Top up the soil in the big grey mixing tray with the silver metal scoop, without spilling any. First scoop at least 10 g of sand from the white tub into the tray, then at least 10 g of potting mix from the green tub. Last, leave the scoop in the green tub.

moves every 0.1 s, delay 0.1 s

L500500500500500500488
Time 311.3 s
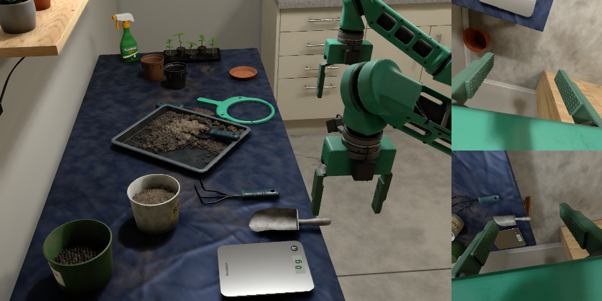C533 R571655548493600493600507506104e653631516 L550652426496600504599504509104e640617401

L500503507501498501500
L501509517502494502476
L502517531504488503500
L501524545505483505465
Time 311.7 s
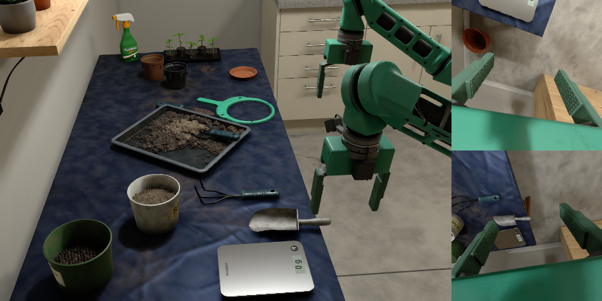C533 R571655548493600493600507506104e653631516 L551656433492599506598506519097e641622402

L501529552507480506500
L502532555508478506467
L502533552508477506500
L501534552508477507473
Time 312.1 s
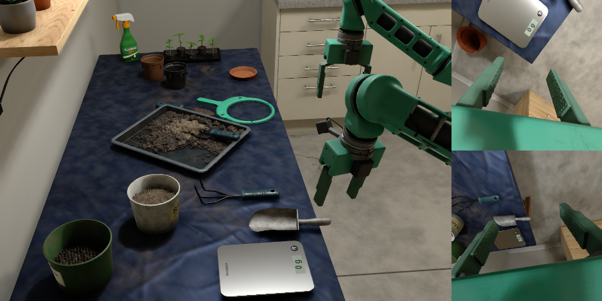C533 R571655548493600493600507506104e653631516 L551671458479597512584511553057e645633408

L501535552508476508500
L500535550508476508500
L500536546509476508500
L500538544509475508500
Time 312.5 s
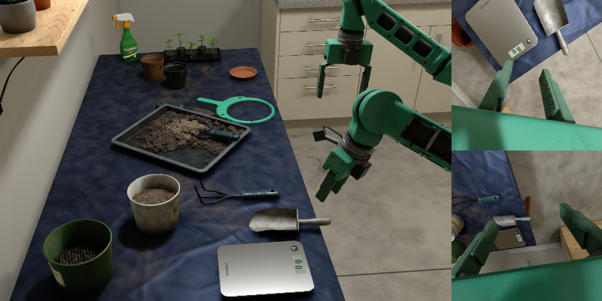C533 R571655548493600493600507506104e653631516 L551686479464592513558512581044e648640413

L500538541509475508500
L499536536509476508500
L499534530508476508500
L499533525508476507500
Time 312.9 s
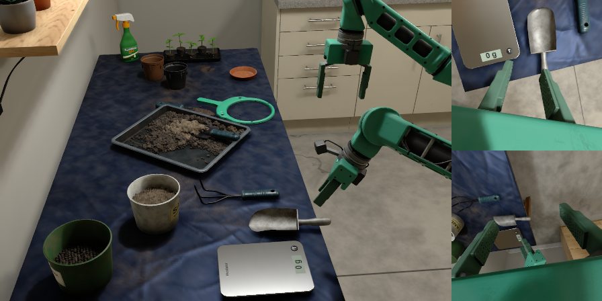C533 R571655548493600493600507506104e653631516 L550702494450586507524506597044e648643421

L499528520507480506500
L499520513505486505500
L499512507503491503500
hold
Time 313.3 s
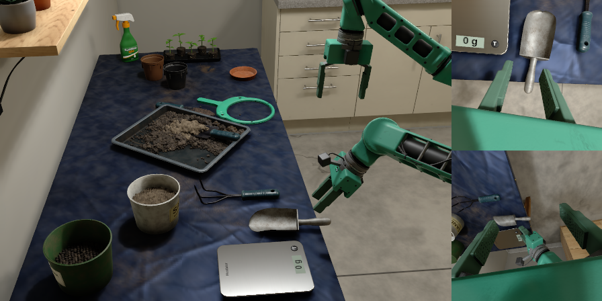C533 R571655548493600493600507506104e653631516 L550710499445583503505500600044e647642427

hold
hold
L500500500
R500503500 L500503500
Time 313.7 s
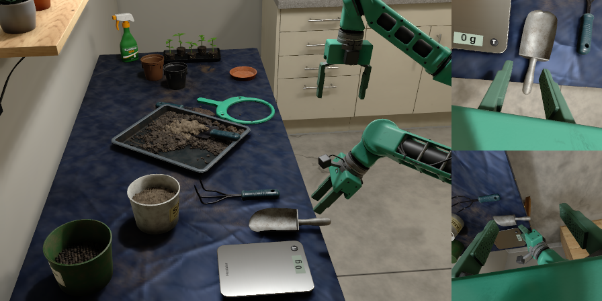C533 R571655548493600493600507506104e653631516 L550710499444583503505500600044e647642427

R500510500e500510500 L500510500e501508500
R500518500e500517500 L500518500e501515500
R500523500e500522500 L501523500e500519500
R500521500e500521500 L500521500e500519500
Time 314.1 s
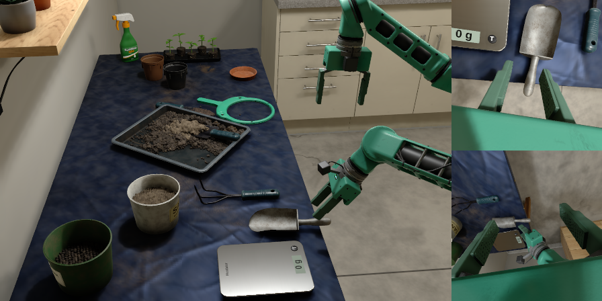C533 R571664548494600493600507506104e653638516 L550718499445583503505500600044e647648427

R500518500e500519500 L500518500e501519499
R500512500e500514500 L499512500e501518499
R500505500
hold
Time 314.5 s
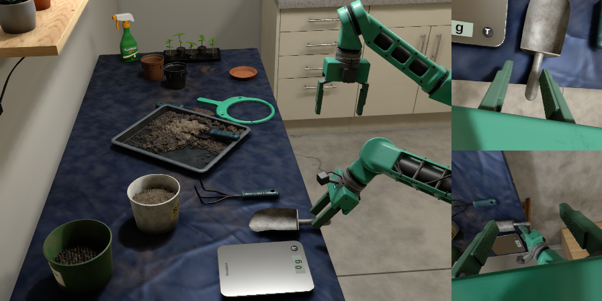C533 R571668548493600493600507506104e653644516 L550722499444583503505500600044e647655427

hold
hold
L501501500
L499501504
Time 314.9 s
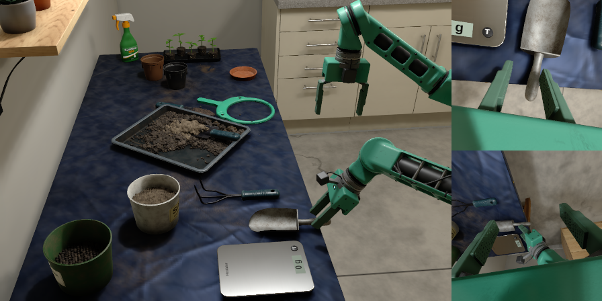C533 R571668548493600493600507506104e653643516 L550722499444583503505500600044e647654427

L496503514500500501500
L494508519
L495516513
L495522503501499500495
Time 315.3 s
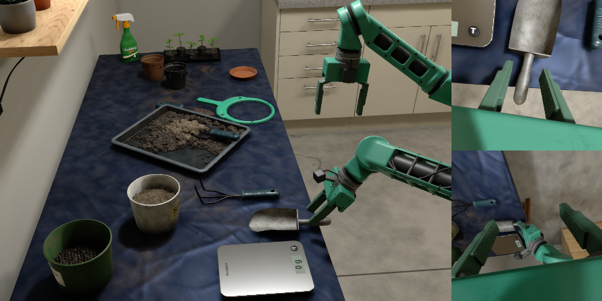C533 R571668548493600493600507506104e653643516 L548726505444583502505500600044e643650433

L493521499
L492513500500500500500
L495505501
L499502500
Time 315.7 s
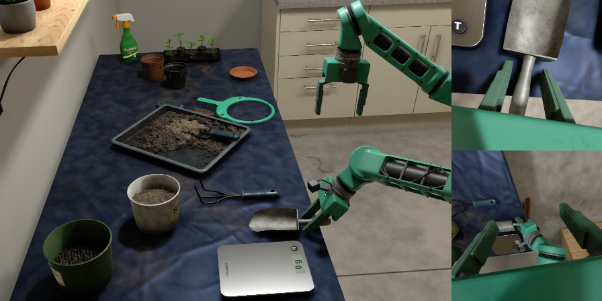C533 R571668548493600493600507506104e653643516 L545732505444583502504500600039e639647436

hold
hold
hold
hold
hold
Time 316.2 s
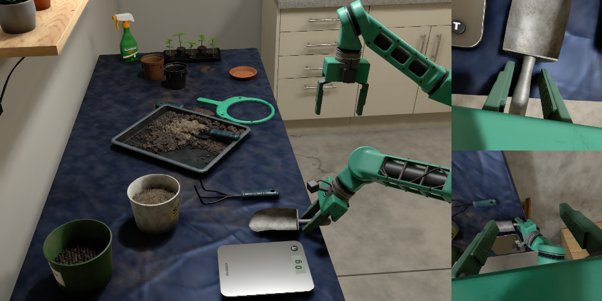C533 R571668548493600493600507506104e653643516 L545732504444583502504500600039e639647436

L496502501500500500489
L492504502500501499487
L491502501
L492502500500500500500
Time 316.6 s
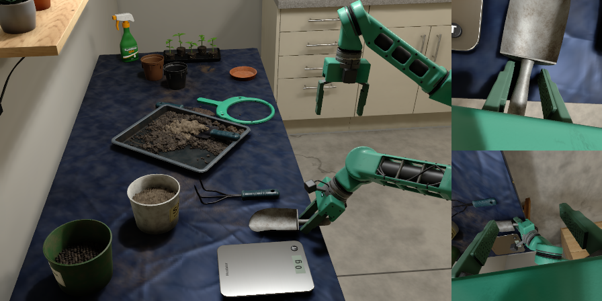C533 R571668548493600493600507506104e653643516 L543733505444583503505500600035e636644438

L494502499
L495500500500500500472
L496500500
L496500501
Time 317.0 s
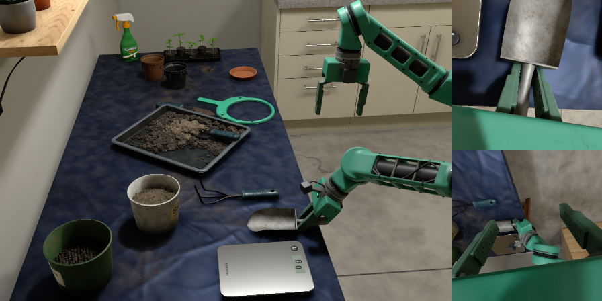C533 R571668548493600493600507506104e653643516 L541733505445583503505500600017e634641440

L498499501
hold
hold
hold
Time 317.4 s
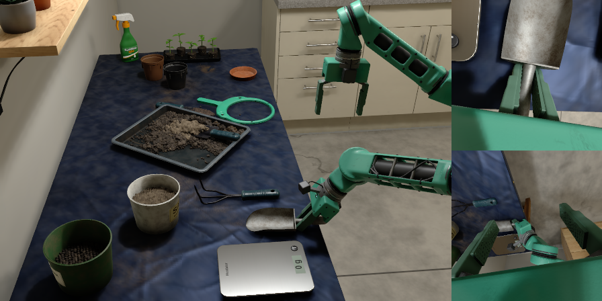C533 R571668548493600493600507506104e653643516 L540733505445583503505500600017e633640440

hold
hold
L500493500
L500485500
L500476500
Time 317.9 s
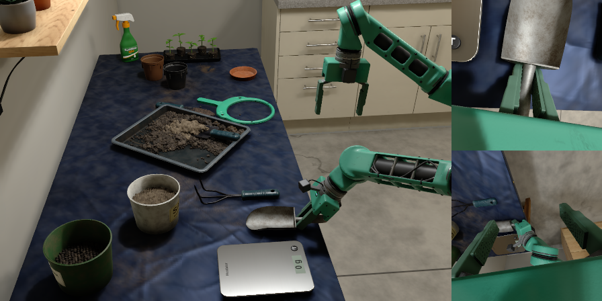C533 R571668548493600493600507506104e653643516 L541729505445583503505500600017e635642439

L500468498
L500461490500496500500
L502459480500492500500
L503462468500488499500
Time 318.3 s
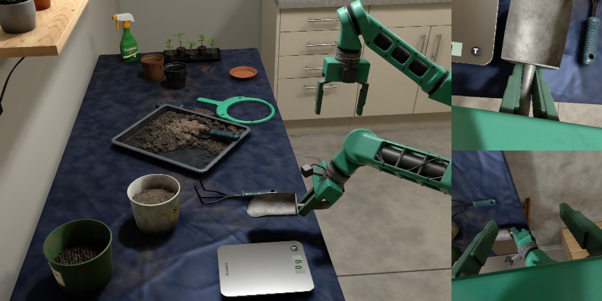C533 R571668548493600492600507506104e653643516 L541714501445583500500499600017e640647432

L504468459500485498500
L505473453500483497500
L505477450499482497500
L505481450499481497500
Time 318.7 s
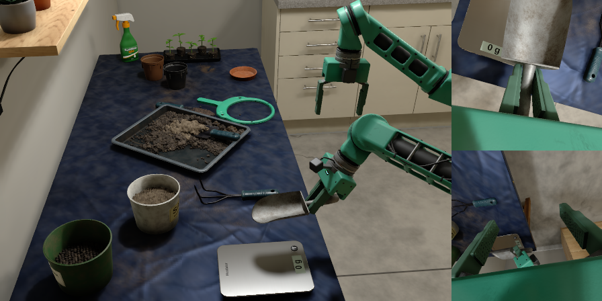C533 R571668548493599492600507506104e653643516 L544701479450586487473499596017e644650424

L505483450500481498500
L506485451500482498500
L507487452499482497500
L505490461499485497500
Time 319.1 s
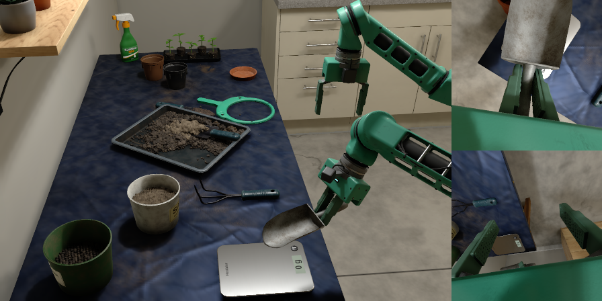C533 R571668548493599492600507506104e653643516 L547695461457587476452500588017e647652417

L503494473499489499500
L501498486
hold
hold
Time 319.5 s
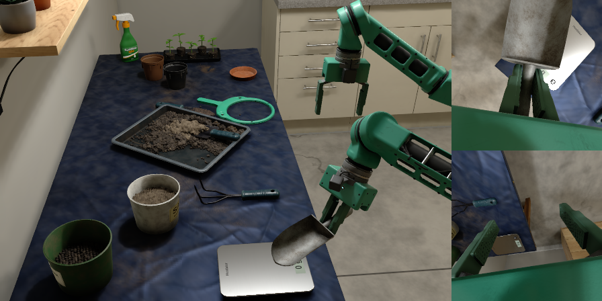C533 R571668548493600493600507506104e653643516 L548694454461587472444501583017e647652415

Le499495501
hold
hold
hold
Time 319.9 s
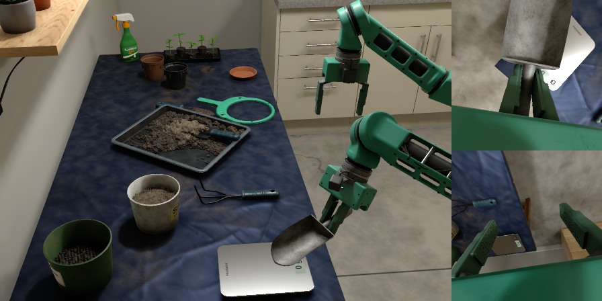C533 R571668548493600493600507506104e653643516 L548694454461587472444501583017e647652415

B503499495
L500499499 B508497487
B513494477
B518492468
B524490460
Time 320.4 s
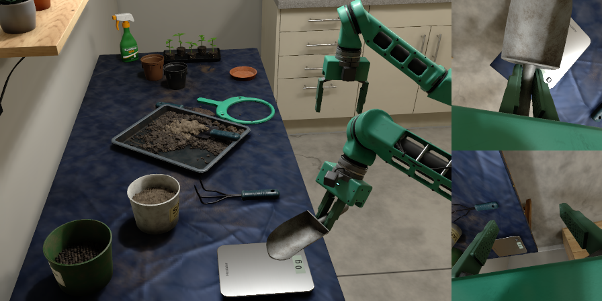C533 R572668555493599493600507501104e652643519 L544694461459587474448501585017e640652418

B528488452
B532485445
B536483438
B540482432
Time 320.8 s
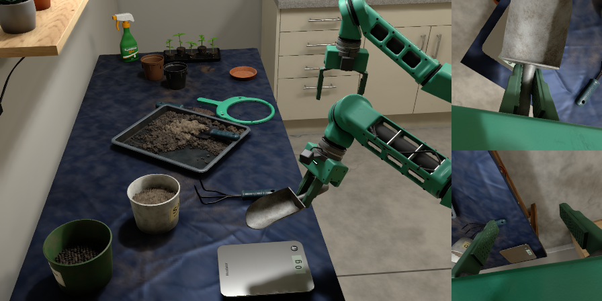C533 R576668574492599494599507486104e650643527 L534694486456587480462501592017e621652430

B541481429
B543480425
B544479423
B546478420
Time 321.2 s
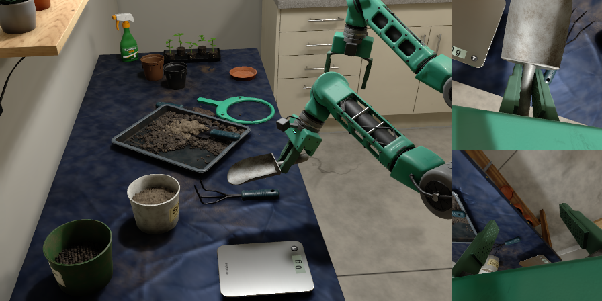C533 R589668604491599496592507461104e649643539 L527694530452587492486501599017e599652451

L500500501 B546477420
B546478421
B545479422
B542480425
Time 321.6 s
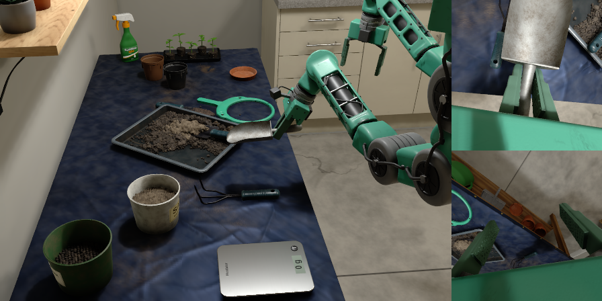C533 R606668627490599498581507442104e651643551 L529694568451587503508501600017e581651479

B540481429
B538482435
B535484441
B530486448
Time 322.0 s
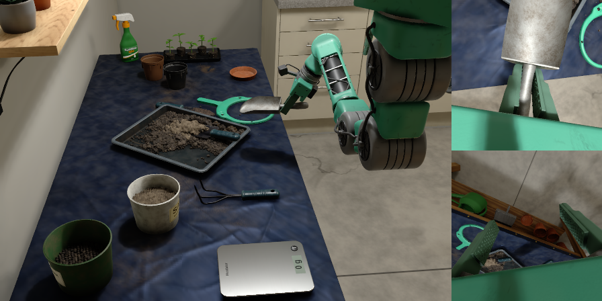C533 R628668645490599501567507426104e655643561 L540694603453587513529501596017e571652504

B525489455
B521491463
B517493471
B512495481
